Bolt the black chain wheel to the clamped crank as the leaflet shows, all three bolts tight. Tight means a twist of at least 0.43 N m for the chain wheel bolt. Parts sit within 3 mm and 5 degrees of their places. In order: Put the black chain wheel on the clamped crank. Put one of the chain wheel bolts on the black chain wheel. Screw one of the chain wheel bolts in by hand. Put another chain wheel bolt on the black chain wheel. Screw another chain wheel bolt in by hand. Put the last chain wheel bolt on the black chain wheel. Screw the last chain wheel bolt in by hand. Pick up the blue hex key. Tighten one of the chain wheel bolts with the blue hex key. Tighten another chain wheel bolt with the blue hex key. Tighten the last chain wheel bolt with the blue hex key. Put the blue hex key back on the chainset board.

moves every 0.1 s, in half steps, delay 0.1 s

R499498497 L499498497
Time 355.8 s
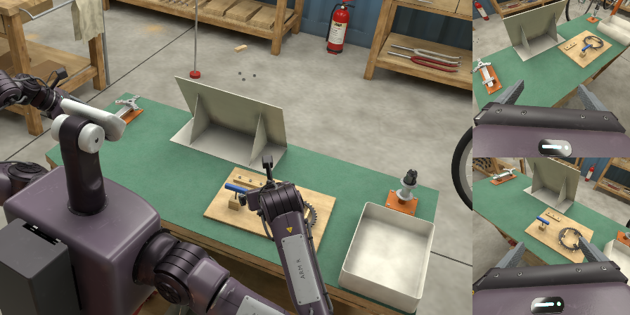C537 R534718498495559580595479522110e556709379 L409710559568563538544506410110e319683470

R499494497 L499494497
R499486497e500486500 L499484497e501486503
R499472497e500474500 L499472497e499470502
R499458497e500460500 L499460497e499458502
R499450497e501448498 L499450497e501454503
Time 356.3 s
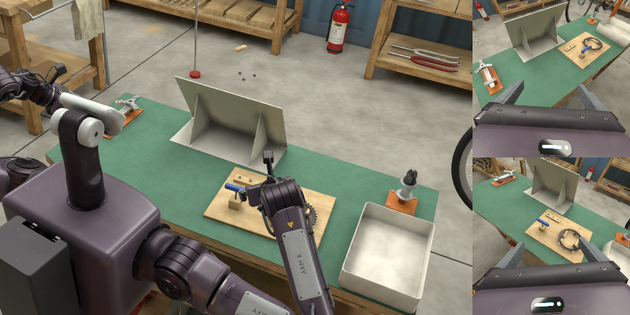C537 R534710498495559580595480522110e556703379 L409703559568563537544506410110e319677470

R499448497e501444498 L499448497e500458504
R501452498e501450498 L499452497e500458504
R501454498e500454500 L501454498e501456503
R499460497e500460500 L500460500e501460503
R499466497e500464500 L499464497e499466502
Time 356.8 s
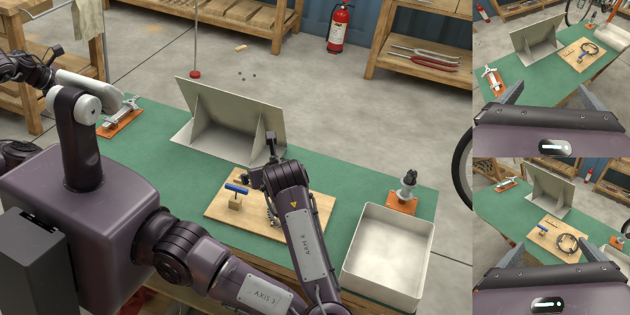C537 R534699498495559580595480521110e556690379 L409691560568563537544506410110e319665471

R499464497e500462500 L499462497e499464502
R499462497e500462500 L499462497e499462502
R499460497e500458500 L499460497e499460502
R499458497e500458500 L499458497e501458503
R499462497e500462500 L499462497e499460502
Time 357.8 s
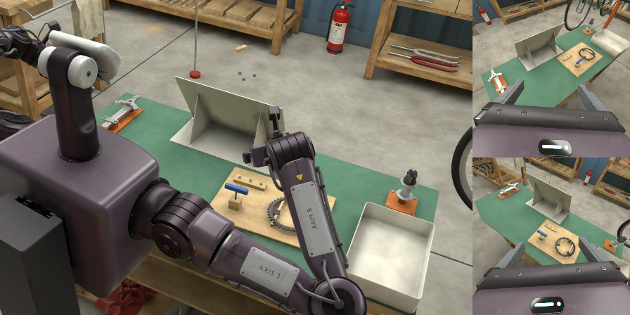C537 R534684498495559580595480522110e556675379 L409677560568563537544506410110e319649470

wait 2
B500501497
B502503489
B504507477
B505510466
B506512457
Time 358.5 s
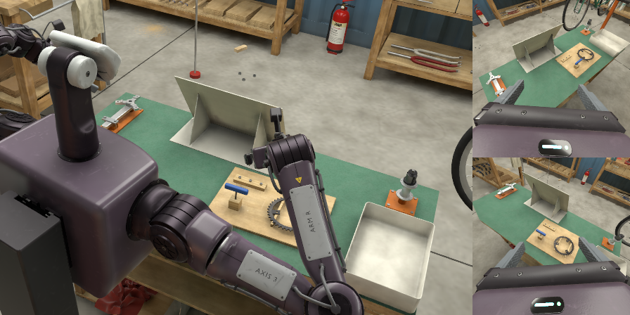C537 R536684495499559581596480517110e551675374 L414676562570563534539506408110e320649480

B508515448
B509517440
B510519433
B512520428
B512521425
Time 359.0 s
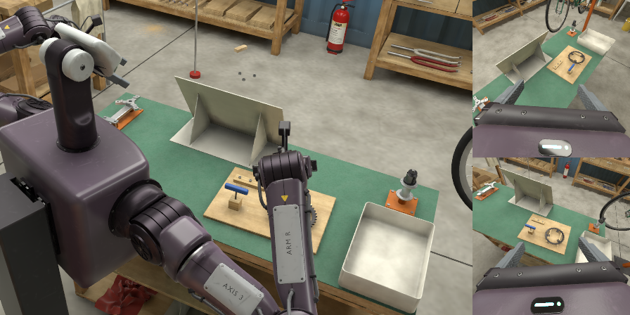C537 R544684479517559579598480495110e530675356 L440677572576563517517506402110e332649515

B512521424
B512522424
B512521426
B511520430
B511518435
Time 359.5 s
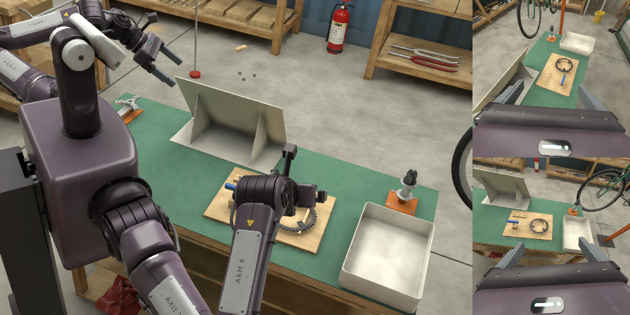C537 R549684457539559570592480467110e500675343 L477677576578563495488506401110e356649552

B509517441
B508514449
B506512458
B505509468
B503506479
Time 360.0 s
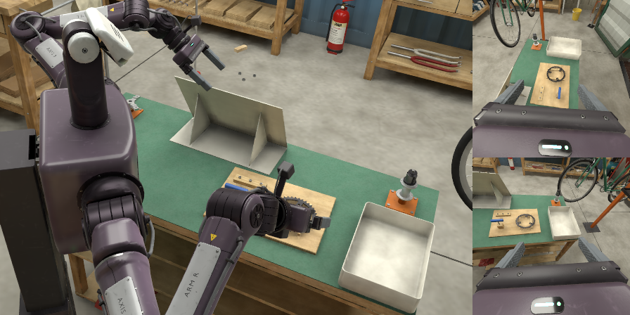C537 R549684441552560561583480449110e480676339 L502677572575563479469506405110e376649571

B501503490
hold
hold
hold
hold
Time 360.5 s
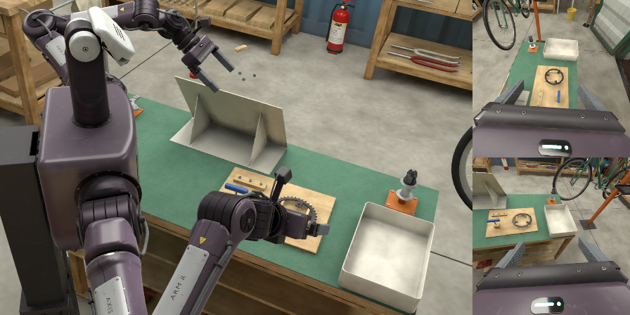C537 R548684438554559560582480447110e478675339 L504676571574563477466506406110e378649573

hold
R498500499
hold
hold
hold
L501500503498498499500
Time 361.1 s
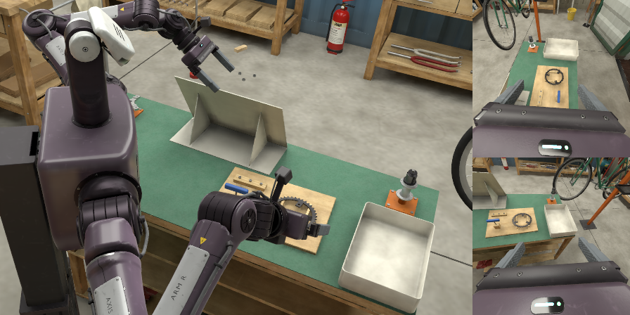C537 R548684438554559560582480447110e478676339 L505677571574563477466506406110e378649573

L506500511494494499500e510510511
L513502521487490501500e516522523
L520508529480484500500e523532528
L528514536475480502500e532532532
L533522539472478505500e541536536
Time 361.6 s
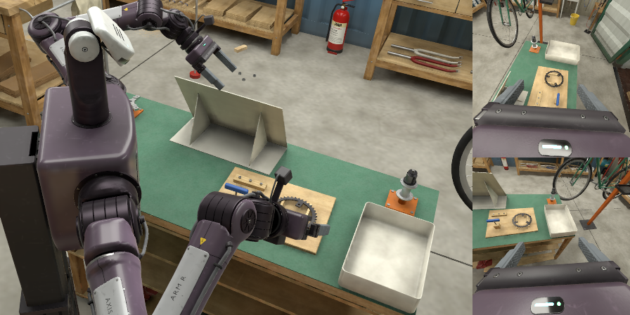C537 R548684438554559560582480447110e478675339 L509678576576560477476494403110e383655579

L540532538470476509500e550540540
L549540537468474512500e565540542
L555548533469474517500e576534540
L558554526471474522500e586526538
L559558520475472526500e592516534
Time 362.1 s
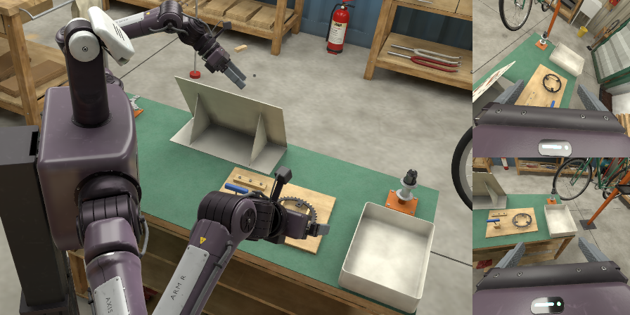C537 R548684438554559560582480447110e478676339 L523690587574563476501463407110e401665590

L558558517482472531500
L554552517490472533500
Re501496498 L546546520498472534500e600476512
L539532526505470533500e595460503
L530512540514466532500e594448496
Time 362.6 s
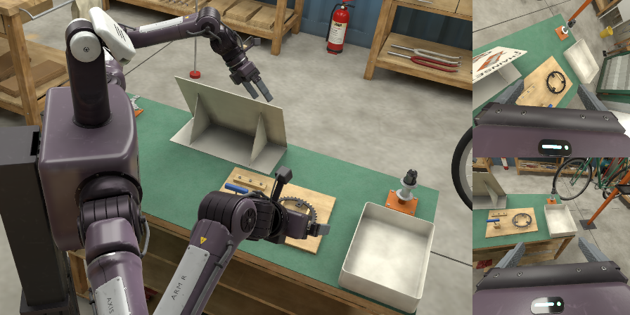C537 R548684438554559560582480447110e478676339 L539705594556582488541460418110e428661594

L520500544518468528500e579450489
L511488549521468522500e566448484
L503474552523470517500e559448480
L498464549523474512500e547452479
L494462543520476509500e539458480
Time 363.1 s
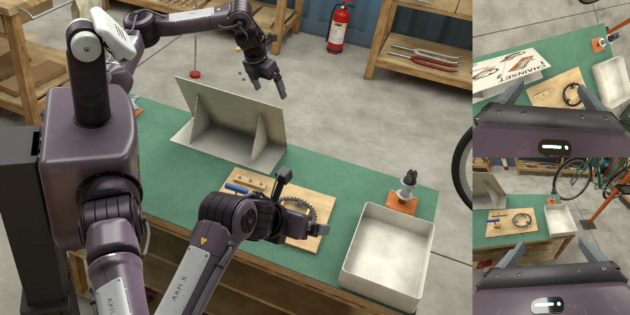C537 R548684438554559560582480447110e478676339 L543702606538591516568484428110e444647590

L493466534516480507500e532466482
L494474524511486505500e522476486
L496484514508492501500
L496492505
hold
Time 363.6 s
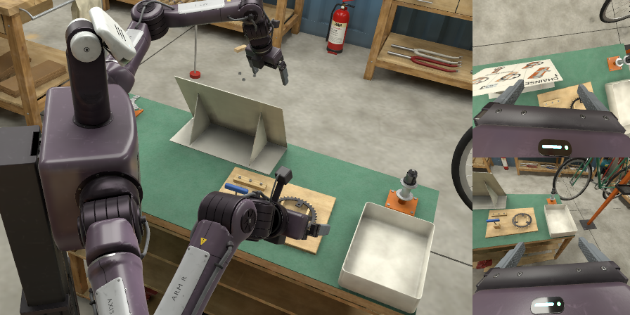C537 R548684438554559560582480447110e478676339 L542695614531590532578495437110e448642588

hold
hold
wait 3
L497498497
hold
L496496498
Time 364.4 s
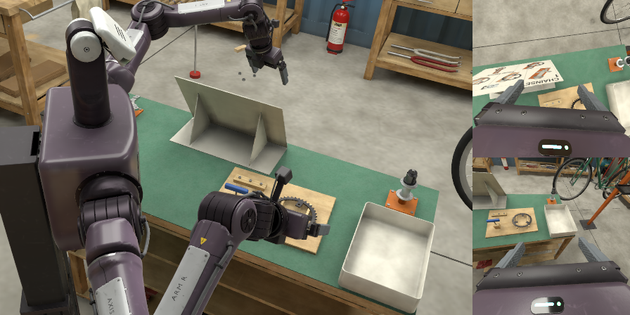C537 R548684438554559560582480447110e478676339 L542695614531590532578495437110e448642588

hold
hold
L504516476501504503460e505490494
L511534450503510503460e512490492
L517550427502518505460e518502495
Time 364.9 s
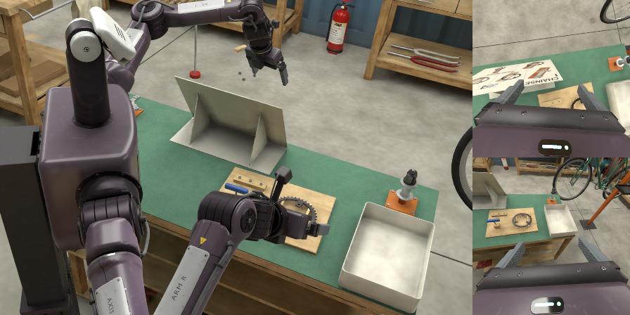C537 R548684439554559560582479447110e478676339 L542697610530590531576497435110e449641587

L520564410501522507500e527508494
L523570403499526506500e532510492
L524570401498530505460
L524570401496532505460
L524570401496534505460
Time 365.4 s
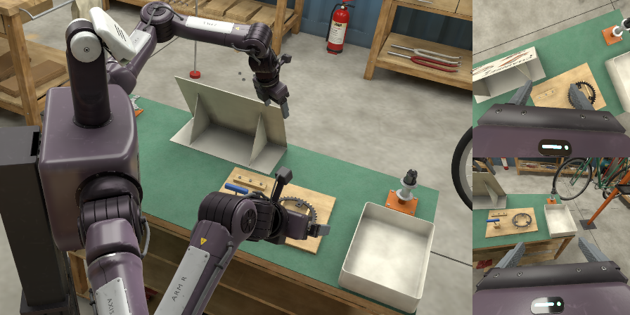C537 R548684438554559560582480447110e478676339 L549716585532592524558501419061e457644585

L524572401496534505468
L524572401494534504500
L524570401495534502500
L523570403496534500500
L523574405496534500500
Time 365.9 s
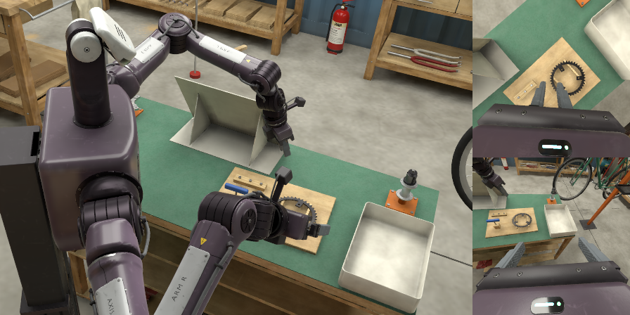C537 R548684438554559560582480446110e478676339 L557736557534594509529499404022e470650580

L523578409498532499500
L521582413499530497500
L518584420499528497500
L515582437501524498500e548538456
L512574453503518497500
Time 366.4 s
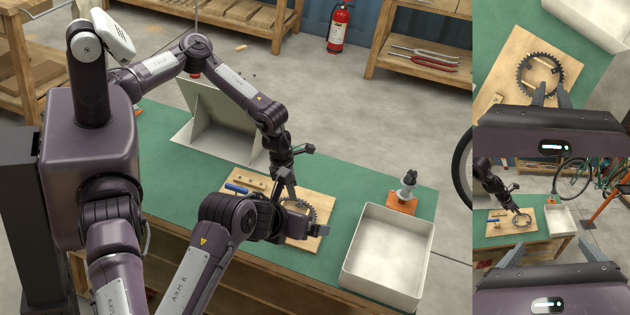C537 R548684438554559560582480446110e478676339 L564762531535594498498498400022e484661569

L508556468503510497500
L501538483501504498500
L498518495
hold
L499498502500500500500
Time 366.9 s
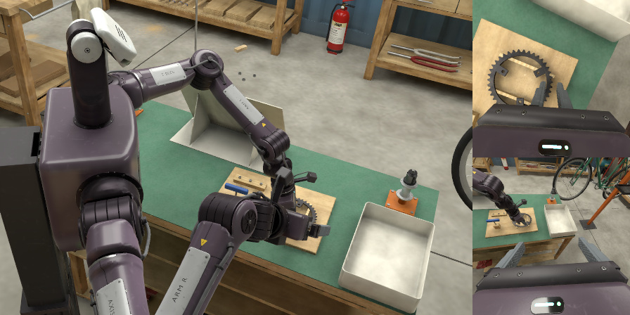C537 R548684438554559560582480447110e478676339 L565771526536593497493500400022e488666565

hold
hold
hold
hold
L496498505
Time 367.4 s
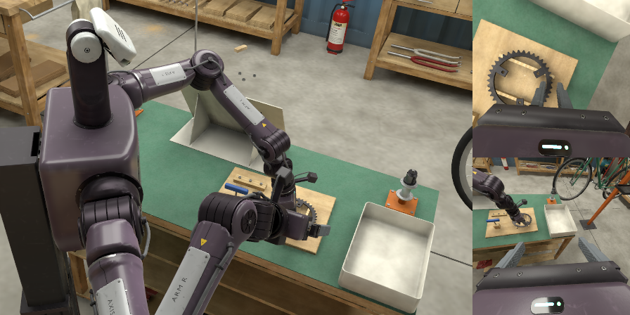C537 R548684438554559560582480447110e478676339 L565771526535594497493500400022e488666565

hold
hold
L498498504
hold
L497498501
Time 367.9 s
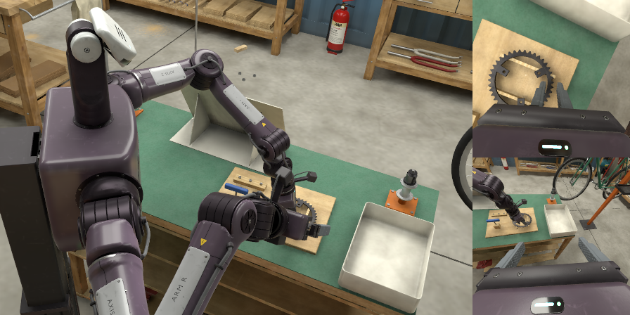C537 R548684438554559560582480447110e478676339 L565771527535594497493500400022e488666565

L497508501
L497528501
L497540503
L498536504
L499530502
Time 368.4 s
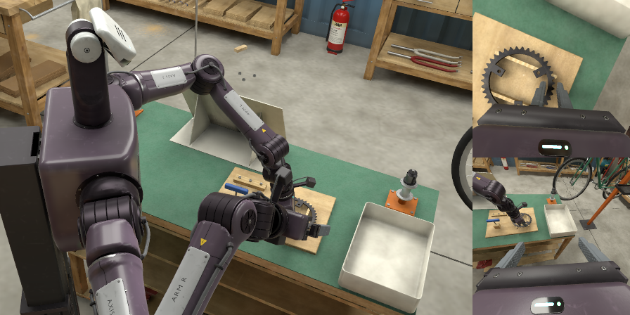C537 R548684438554559560582480447110e478676339 L565779527535594497493500400022e489671563

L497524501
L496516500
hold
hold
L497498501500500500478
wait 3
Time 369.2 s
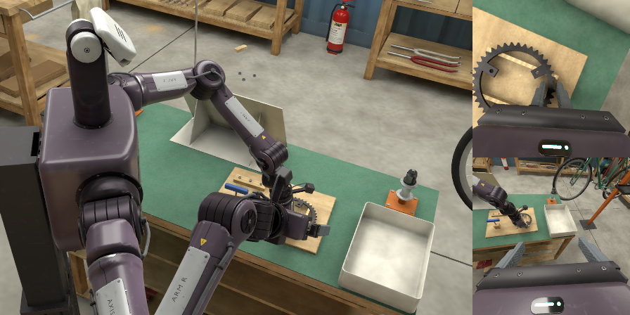C537 R548684438554559560582480447110e478676339 L565783527535594498493500400021e489673562

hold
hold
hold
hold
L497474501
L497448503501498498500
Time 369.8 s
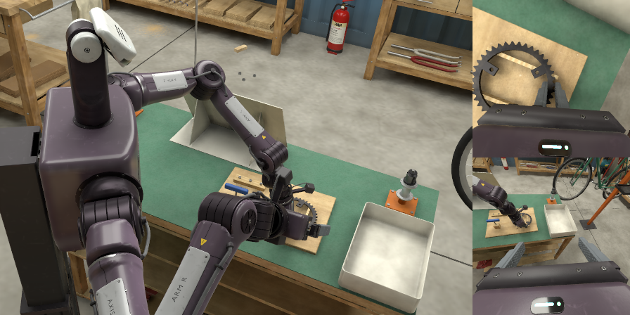C537 R548684438554559560582480447110e478676339 L565782527535594497493500400014e489672563

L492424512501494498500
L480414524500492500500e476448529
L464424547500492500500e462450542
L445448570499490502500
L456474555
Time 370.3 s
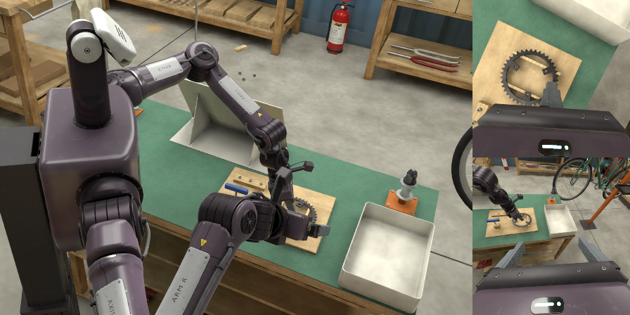C537 R548684438554559560582480447110e478676339 L558761537536593500500500400000e479660574

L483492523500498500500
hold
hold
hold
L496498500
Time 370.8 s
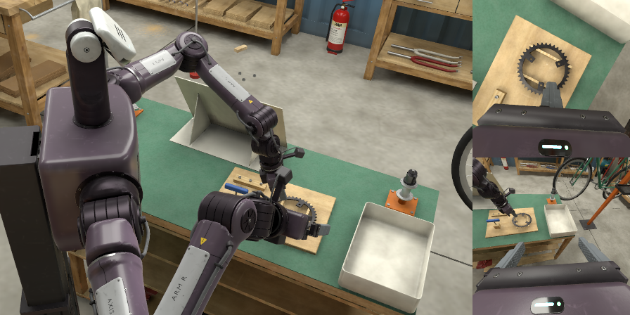C537 R549684438554559560582480446110e478676339 L556760539536593500501500400000e477659576

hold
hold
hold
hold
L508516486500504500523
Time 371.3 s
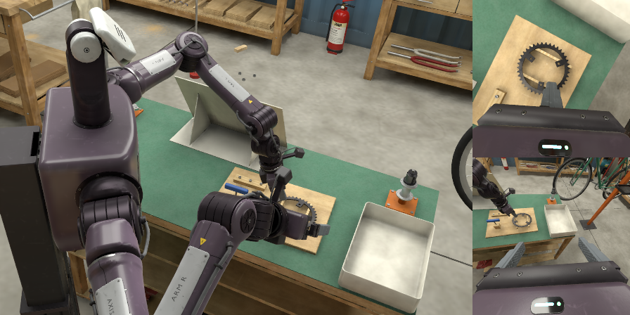C537 R548684438554559560582480447110e478676339 L556760540536593500501500400000e476659576

L517534472500508500500
L523544464500510500500
L525548463500512500500
L524550465500512500500
L520550470498510499500
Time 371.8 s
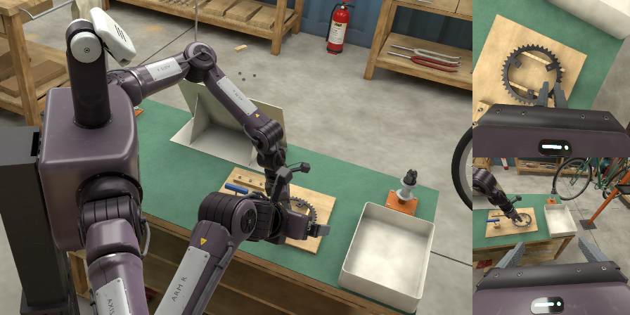C537 R548684438554559560582480446110e478676339 L563773530535594497492500400023e486667568

L511542481499506497500
L503534493501504498500
L499528497
L497522501
L497512501
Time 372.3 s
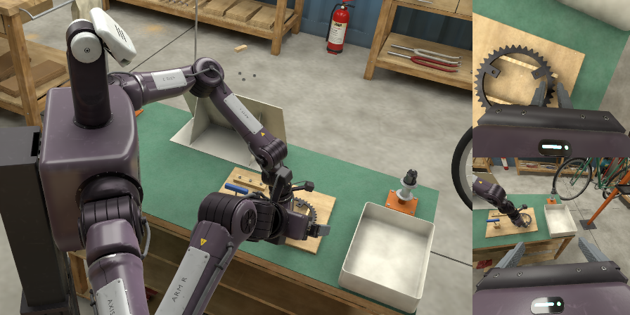C537 R548684438554559560582480447110e478676339 L564782527535594496488500401023e489673563

hold
hold
L497498501500500500477
hold
hold
hold
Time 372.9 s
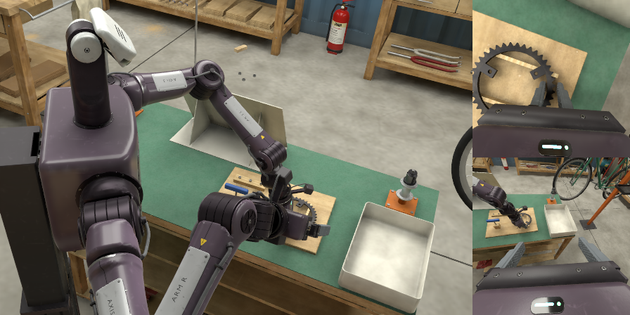C537 R548684438554559560582480447110e478676339 L565783527535593496488500401016e489673563

hold
hold
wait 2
L497474501
L497448503500498500500
L492422512500494500500e490454517
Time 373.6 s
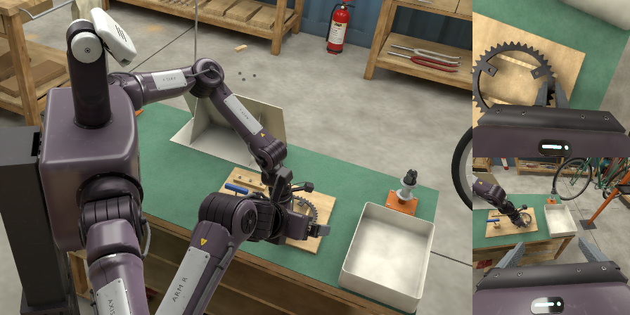C537 R548684438554559560582480447110e478676339 L564776528535593496489500401014e488670565

L482412525500490500500e476448529
L464424547500490500500e462454542
L446448568500488500500
L438466580500486500500
L434474584500486500500
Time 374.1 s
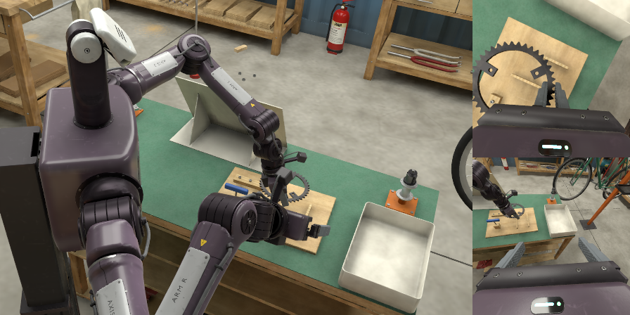C537 R548684438554559560582480447110e478676339 L552760544536593500501500400014e474659578

L436478581500488500500
L438478575500488500500e421508546
L446480568502490501500
L453484556502494501500
L466488542500496500500
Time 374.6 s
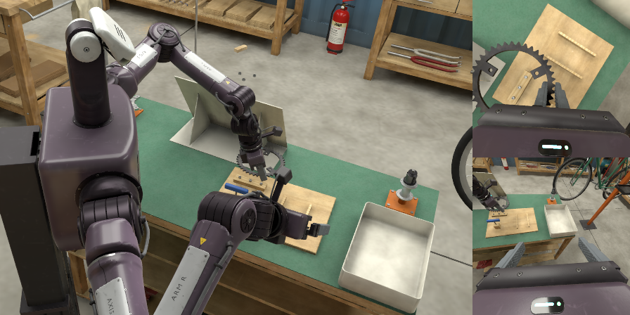C537 R548684438554559560582480447110e478676339 L537755563536593503510500400014e452659590

L475492526500496500500
L488496512
L496498505
L498498499
hold
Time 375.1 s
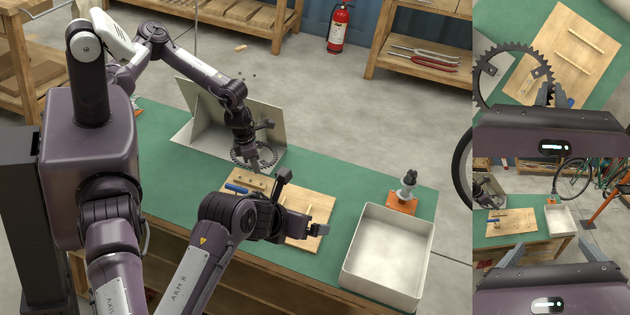C537 R548684438554559560582480447110e478676339 L535754565536593504511500401014e448660592

hold
hold
hold
L499498497
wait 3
B498502500
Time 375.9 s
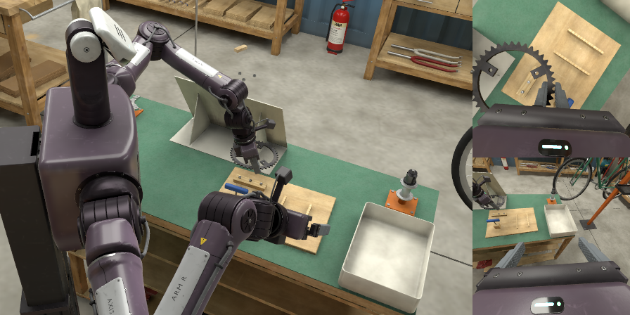C537 R548684438554559560582480447110e478676339 L536754565536593504511500401014e448660592

B493506498
B486513496
L492496503500500500500 B479521494
B472527492
B466532491
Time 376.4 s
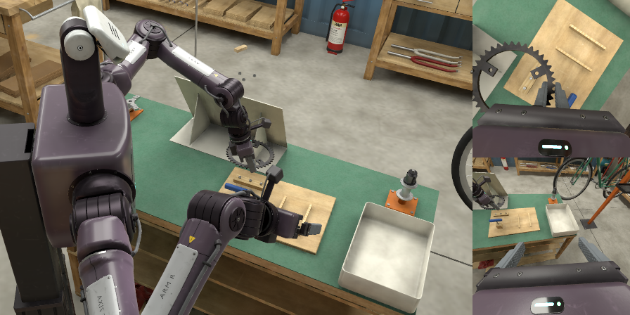C537 R537684442555559559581480445110e465676345 L527754569535593503509500400014e439660598

B461537490
B458541488
B455544487
B453545487
B453546487
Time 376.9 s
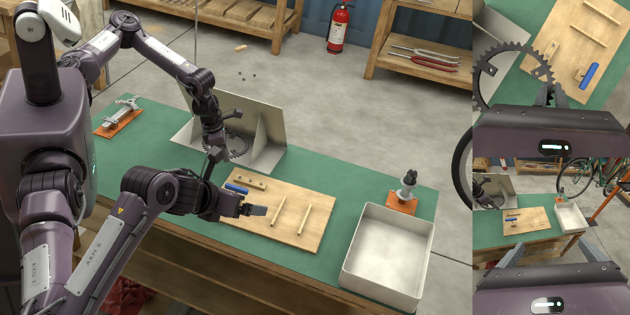C537 R507684454557559556578480441110e431676360 L503754581536593502505500400014e417660614

B454545488
B455543488
B458540488
B462537489
B467532491
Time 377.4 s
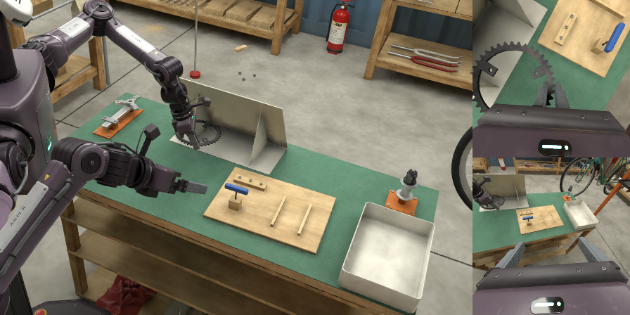C537 R477684468560559553576479438110e397676377 L479754595536593500500500400014e396660631

B473526493
B479520494
B486513496
B494506498
B496504499
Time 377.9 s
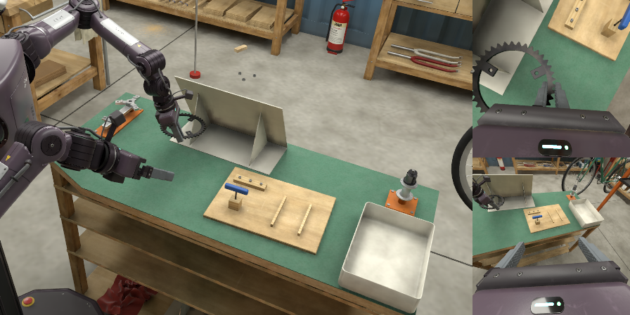C537 R465684474561559552574479436110e383676385 L469754602536593499498500400014e387660638

B490510497
B480520494
B471528491
B464535489
B459540487
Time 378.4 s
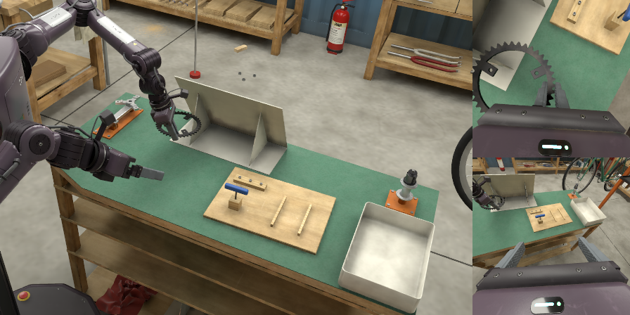C537 R451684481562559551573480434110e367676394 L458754608536593498496500400014e376660649

B457543486
B457542486
B460540487
B464536488
B469530490
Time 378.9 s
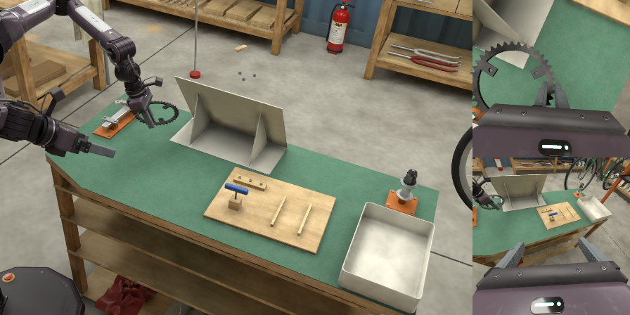C537 R424684496565559547569479431110e335676414 L438754623536593496490500400014e359660667

B477522493
B486513496
hold
hold
hold
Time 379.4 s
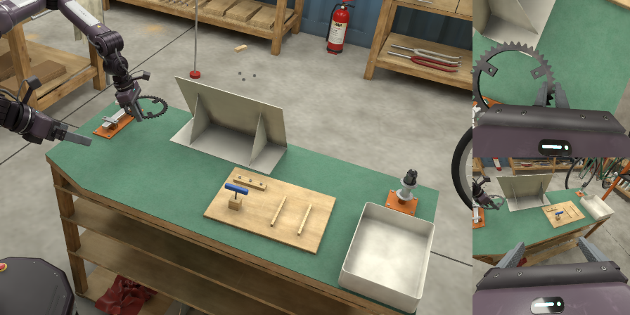C537 R417684501566559546568480430110e326676420 L432754627535593496489500401014e354660672

hold
hold
hold
hold
hold
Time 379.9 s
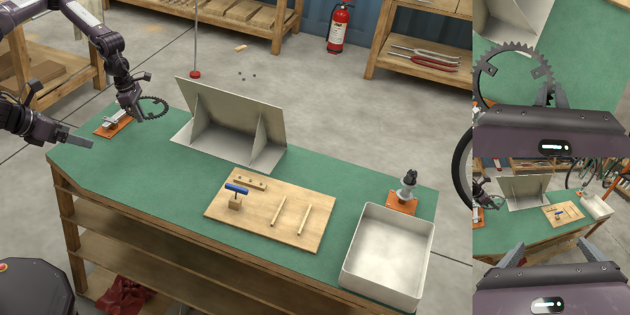C537 R416684501566559546568479430110e327676420 L432754627536593496489500401014e353660672

hold
hold
L487500520500498500500
L473504545500496500500
L465508570500492500500
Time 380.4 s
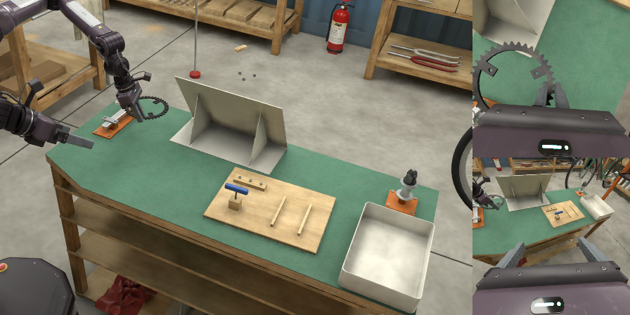C537 R417684500566559546568480430110e327676420 L431754630535594496490500400014e349661674

L460510585500490500500
L456512594500488500500
L455512596501486498500
L456514594501486498500
L456518590502488501500
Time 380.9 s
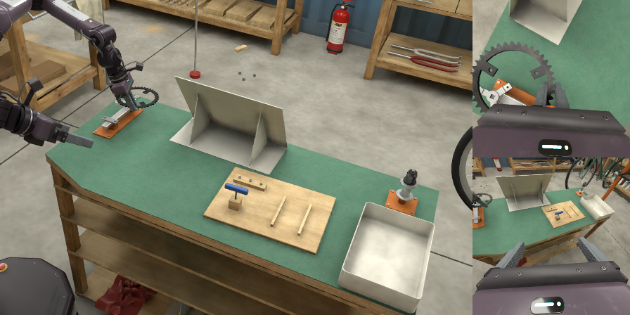C537 R417684501566559546568480430110e327676420 L420758655536593500501499400014e328666681

L462526575502490501500
L473532556500492500500
L484532532
L492526514502498501500
L497514503
